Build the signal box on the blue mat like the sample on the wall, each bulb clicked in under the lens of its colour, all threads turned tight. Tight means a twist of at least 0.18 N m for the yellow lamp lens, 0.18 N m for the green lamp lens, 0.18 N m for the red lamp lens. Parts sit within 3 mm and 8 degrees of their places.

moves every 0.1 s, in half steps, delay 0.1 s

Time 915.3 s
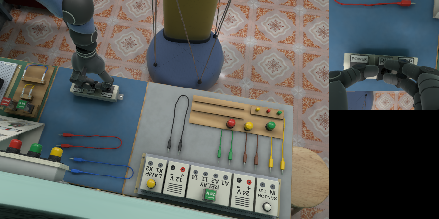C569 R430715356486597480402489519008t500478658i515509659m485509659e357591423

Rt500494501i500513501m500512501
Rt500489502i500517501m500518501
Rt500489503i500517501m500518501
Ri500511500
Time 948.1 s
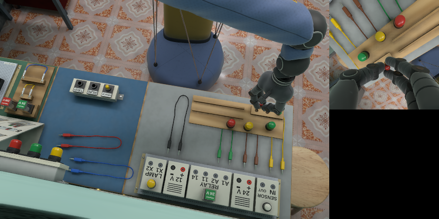C569 R582708334505599491437511577000t500491677i515512678m485509678e478583361

R393464521483500491500e372468524
R395468520485500493500e380472530
R395472520486500497500e384478533
R397478520490500497500e388486535
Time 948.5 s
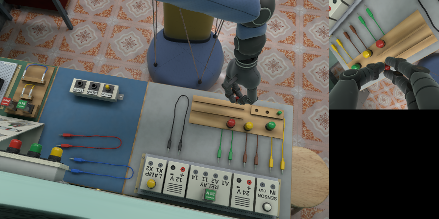C569 R556699338513596476438527574000t500491677i515512678m485509678e444574367

R395482518492502501500
R393486519494502502500
R393494521496500504500
R393496519498500506500e409498543
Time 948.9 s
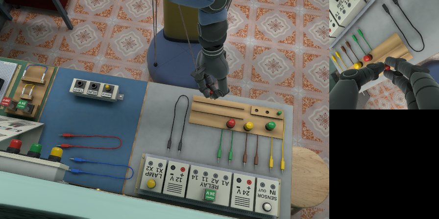C569 R536696341513594470439532573000t500491677i515512678m485509678e427572373

R393498519501502508500e417496547
R393496519501502508500e416500549
R395498518499502508500e414508549
R393498519499502508500e414508553
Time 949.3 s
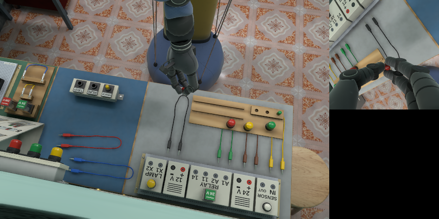C569 R513696345510595469438530573000t500491677i515512678m485509678e407572384

R393500519501500508500e414510559
R393498519503500508500e413514563
R395500518505502508500e413522565
R395502516506502506500e413526569
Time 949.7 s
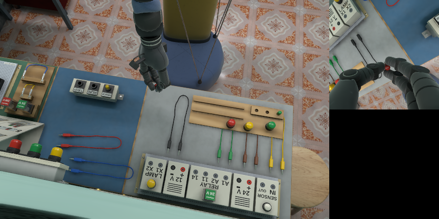C569 R489697348505595469437527573000t500491677i515512678m485509678e388574396

R395506516510500505500e417528571
R393506517512500505500e418530575
R393508517516502503500e426536574
R395508516518502503500e433536570
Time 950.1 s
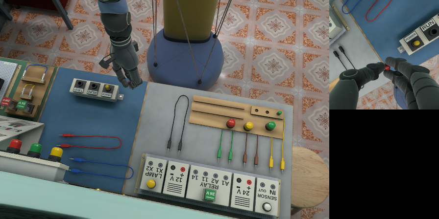C569 R463698352503597476437520575000t500491677i515512678m485509678e366581416

R395508516518500503500e441534565
R393508515518500503500e449534560
R395508516518500503500e456532556
R397510516518500503500e464530549
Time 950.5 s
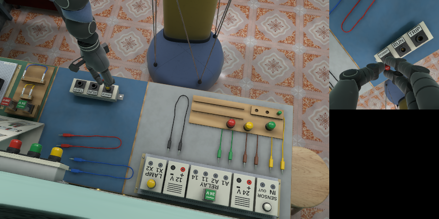C569 R442700355502599488437511577000t500491677i515512678m485509678e357586427

R411512513514500503500e475524536
R427516510510502503500
R446518508506502504500
R462520507
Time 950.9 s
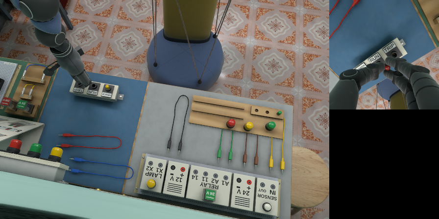C569 R423704358502600498437503577000t500491677i515512678m485509678e350592436

R482512503
R496502502500500502500
hold
hold
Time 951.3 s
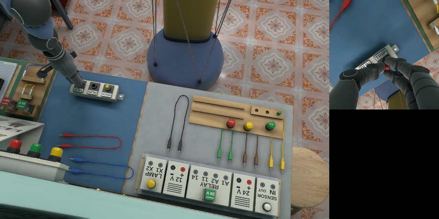C569 R417707359501600500437501578000t500491677i515512678m485509678e348594438

hold
hold
R502500502
R504502504
R504506504
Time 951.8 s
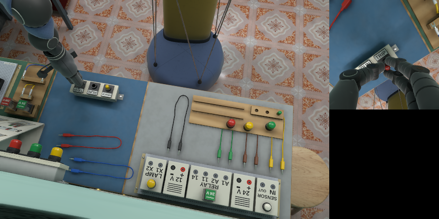C569 R417707359501600500437501578000t500491677i515512678m485509678e348595438

R502510502
R500514502
R502512502
R502506502
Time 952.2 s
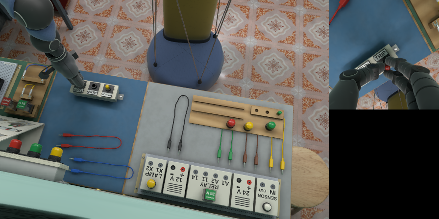C569 R417710359501600500437500578000t500491677i515512678m485509678e348596437

hold
hold
Rm500500499
Rt500499499i500500499m500502499
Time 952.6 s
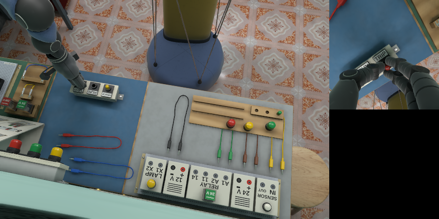C569 R417711359501600500437501578000t500491677i515512678m485509678e348596437

Rt500494500i500504500m500506500
Rt500490500i500506499m500508500
Ri500506500m500508501
Ri500505500m500506500
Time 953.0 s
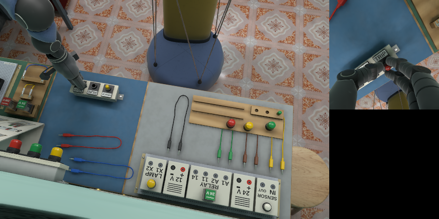C569 R417711359501600500437501578009t500484676i515515678m485515678e348596437

Ri500502500m500502500
hold
hold
hold
R500484504
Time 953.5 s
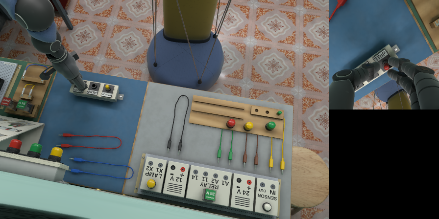C569 R417711359501600500437501578015t500481676i515518678m485518678e348596437

R495474510
R489472519e488500529
R484480525e487502533
R488492521
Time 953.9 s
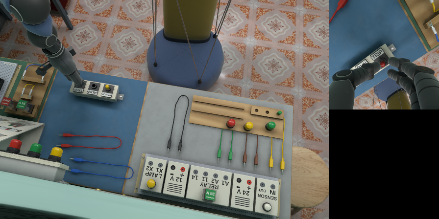C569 R415707362501600500437501578015t500481676i515518678m485518678e347596440

R493504515
R498510506
R502512502
R502516502500502502500
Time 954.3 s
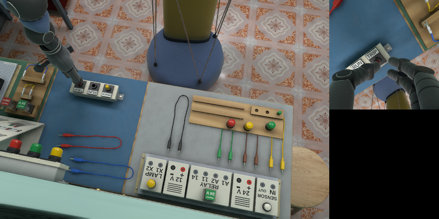C569 R414708364501600499437501578015t500480676i515518678m485518678e345597444

R500520504
Rt500500501
R498514506
hold
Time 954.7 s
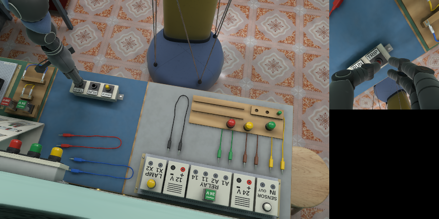C569 R414709363501600498438502578015t500481675i515518678m485518678e345598444

hold
R502494506t500498502i500501500m500501500
R510476503500498502500t500497502
R542468499494494502500
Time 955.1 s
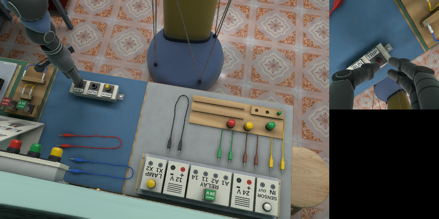C569 R414707364501600498437502578017t500479677i515519678m485519678e345597444

R578468496488492503500e522468470
R602474494484490503500t500500499e529464458
R610480491482488501500e532468451
R610484491482488501500e536472445
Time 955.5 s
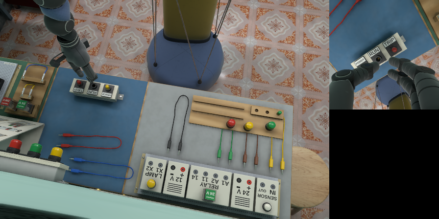C569 R430702362499599489433507574018t500478677i515519678m485519678e349591438

R610486491482488501500e541470441
R610488491482488501500e549470434
R612488491482488501500e557468429
R612490491486488499500e564470427
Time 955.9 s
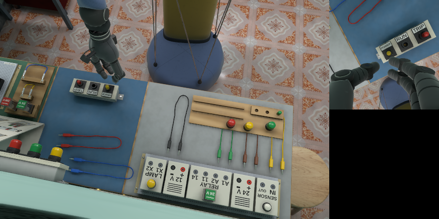C569 R453700360499597477426515566018t500478676i515519678m485519678e361583423

R612494491490488499500e570474424
R611498489492488499500e576478422
R609502489494488498500e576486426
R611504489496488496500e578492428
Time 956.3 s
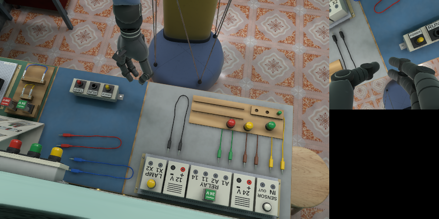C569 R477699357500595470421519558018t500478676i515519678m485519678e378575405

R609508489500488496500e579496432
R607508489500486496500e579498437
R609508489500486498500
R609508489500488498500
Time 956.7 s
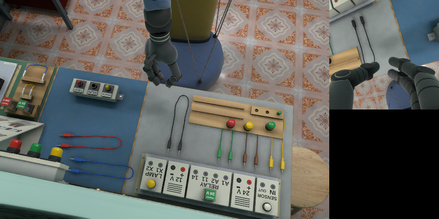C569 R503702354505595469416520550018t500478676i515519678m485519678e404571386

R609508489500488496500
R607508489500488496500e576512452
R607508489500488496500e581510455
R609510489500488496500e583514457
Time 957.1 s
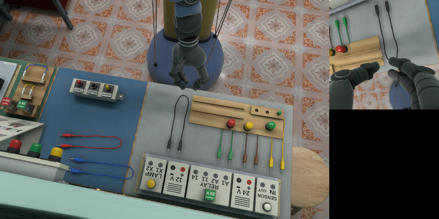C569 R526704352509595471412521543018t500478676i515519678m485519678e424572375

R609508489498486496500e581518461
R609508489498486496500e580518466
R609510489500488496500e582522467
R609508487500488496500e582520471
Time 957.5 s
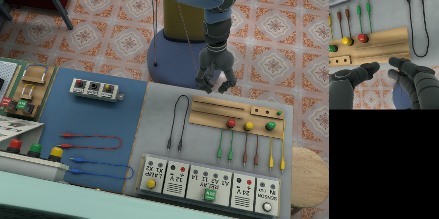C569 R547706350513595471409523535018t500478676i515519678m485519678e438574369

R607508489498488496500
R607508489498488496500
R607510489498488496500
R609508489498488496500
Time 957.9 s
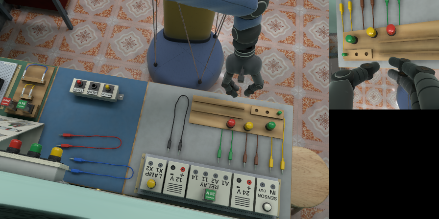C569 R573709346517594472407525526018t500478676i515519678m485519678e462579362

R608508491498488496500e583522487
R604508490498488498500e580518492
R598508490498488498500e574522492
R582506491498490496500e558524493
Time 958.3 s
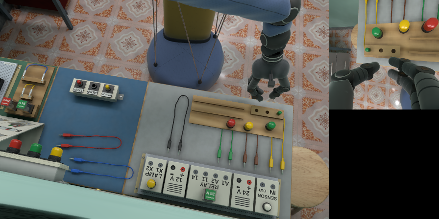C569 R595711344521594473405526517018t500478676i515519678m485519678e480583360

R556504496498494496500e538516497
R528502500
hold
R500498502
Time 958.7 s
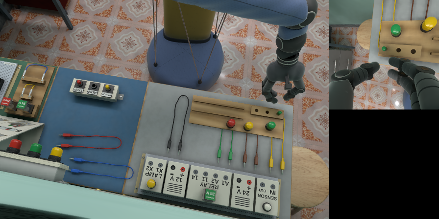C569 R603712343523594473405527515018t500478676i515519678m485519678e486585360

hold
R502500498500500502500
R507504483511500509500
R511510467521500516500
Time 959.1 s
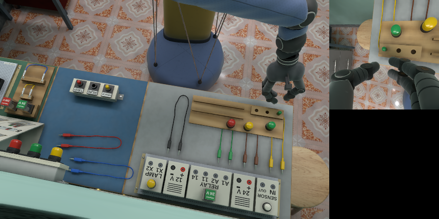C569 R603712343522594474405526515018t500478676i515519678m485519678e486585360

R515512457526500522500
R516514455528500524500
R515516463524500522500
R510520471517502517500
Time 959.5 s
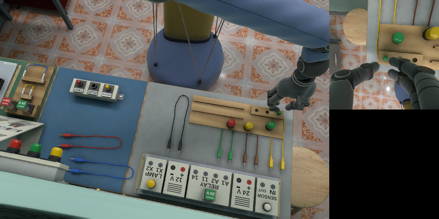C569 R605715334507600493402508518018t500478676i515519678m485519678e498589361

R505524486509500509500
R502526496
R498516502500500500500
hold
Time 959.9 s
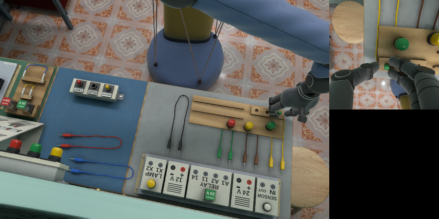C569 R606721331501600500402501518018t500478676i515519678m485519678e508593361

R500496502
hold
Rt500504500i500497500m500497500
Ri500496500m500496500
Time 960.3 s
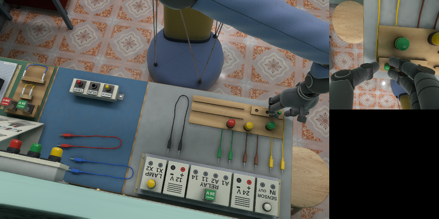C569 R606721331501600500402501518018t500479676i515519678m485519678e508594361

Rt500504500i500496500m500496500
Rt500504500i500496500m500496500
Rt500504500i500496500m500496500
Rt500504500i500496500m500496500
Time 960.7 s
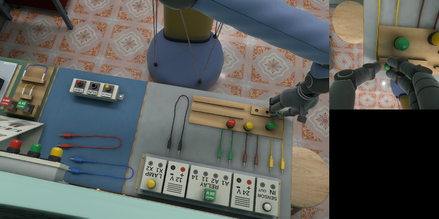C569 R606721331501600500402501518008t500484676i515514678m485515678e508594361

Rt500504500i500496500m500496500
Rt500504500i500496500m500496500
Rt500504500i500496500m500495500
Rt500501500i500499500m500499500
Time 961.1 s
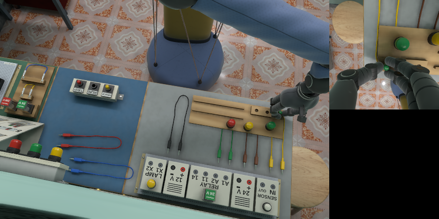C569 R606721331501600500402501518000t500488677i515511678m485510678e508594361

hold
R500490502t500500499m500501499
R500482502t500503499i500497499m500498499
R500476502
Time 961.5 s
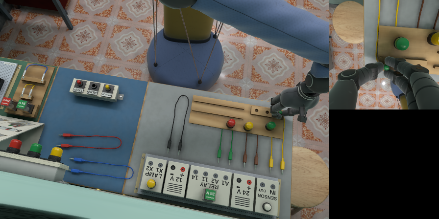C569 R606719331501600500402501518000t500488676i515510678m485510678e508593362

R496474502
R482464503496500498500
R464454507494500496500
R433452513489500493500
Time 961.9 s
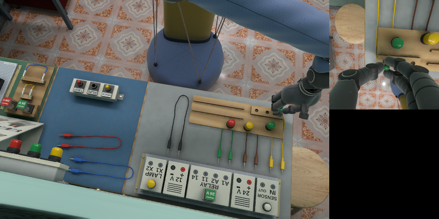C569 R603712332502600497402503518000t500489676i515510678m485509678e502588362

R409458517483500491500
R395462518481500489500e368458503
R395462520481500489500e366460509
R397464520483500491500e371466514
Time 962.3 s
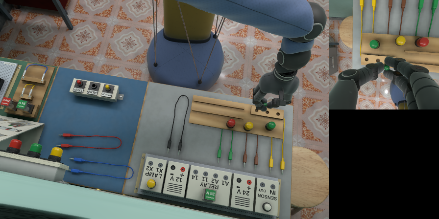C569 R585705334509599485402511518000t500489676i515510678m485509678e482580362

R399468520485500491500e377474518
R397472518487500493500e379478522
R395478518488500497500e386482525
R395482518492500499500e396486530
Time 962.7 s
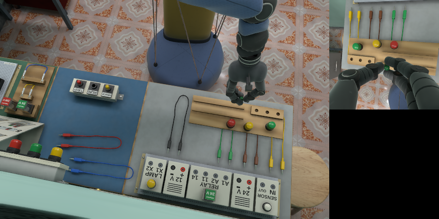C569 R560698338515595473403520516000t500489676i515510678m485509678e449572367

R395488520494500502500
R395492518496502504500
R395496518498502506500
R397498516498502506500e415492537
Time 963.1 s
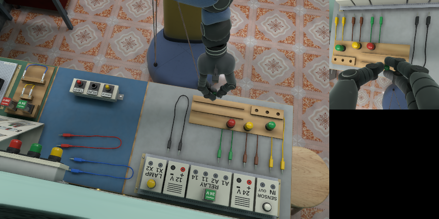C569 R539697341514594469403520516000t500489676i515510678m485509678e433570373

R397498518501500508500
R397496518501500508500
R395498518501502508500
R395500516501502508500e413506547
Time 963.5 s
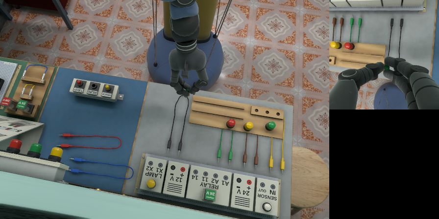C569 R516697345510594469402516516000t500489676i515510678m485509678e414569381

R397500518e416506555
R397500518502500506500
R395500516507502507500
R395504516511502507500e416522559
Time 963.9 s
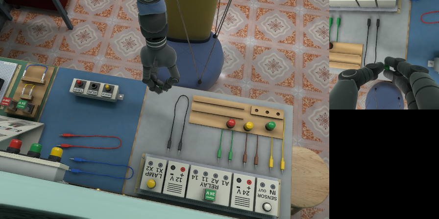C569 R493697348507595470402512516000t500489676i515510678m485509678e395570393

R397506516512500505500e421524563
R397508516516500505500e421526565
R397508516518500505500e429528562
R397510514518502505500e434530557
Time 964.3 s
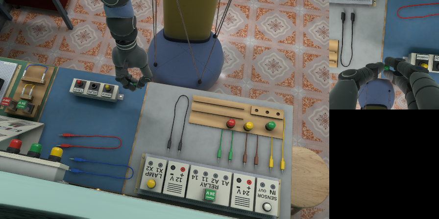C569 R471699351504598479402508517000t500489676i515510678m485509678e377575406

R395508514518502505500e440528557
R397508514518500505500e448526552
R399510514518500505500e456524548
R413512513516500505500e467522535
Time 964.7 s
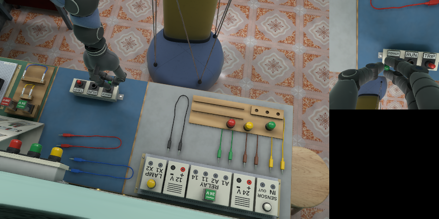C569 R448702354502600492402504518000t500489676i515510678m485509678e364581419

R431516510510500503500e474520528
R448518508506500504500e478522520
R464520507e483522513
R482512503
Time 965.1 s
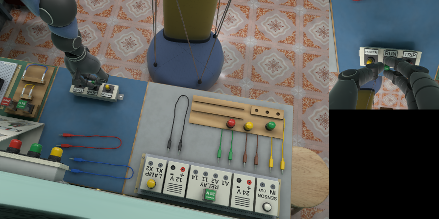C569 R433707357501600500402501518000t500489676i515510678m485509678e357586427

hold
R502496502
hold
hold
